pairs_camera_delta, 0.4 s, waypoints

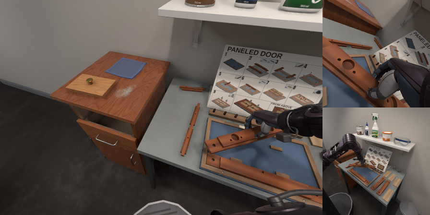R 330 82 480, -1 67 74, -26 -72 64, 25, tips 13 15 105, 19 52 106, 5 52 105, -8 36 47, -19 35 43. Base. Camera 515, 0 -67 -74

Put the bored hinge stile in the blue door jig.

position x=+37 y=+4 z=+29 rotation rx=+0.1 ry=+12.6 rz=+13.7 grip=-15 thumb thumb_x=+1 thumb_y=+16 thumb_z=-3 index index_x=-1 index_y=-7 index_z=-3 middle middle_x=+0 middle_y=-7 middle_z=-3 ring ring_x=+0 ring_y=+0 ring_z=+0 little little_x=+0 little_y=+0 little_z=+0 | base forward=+0 left=+0 turn_left=+0.0
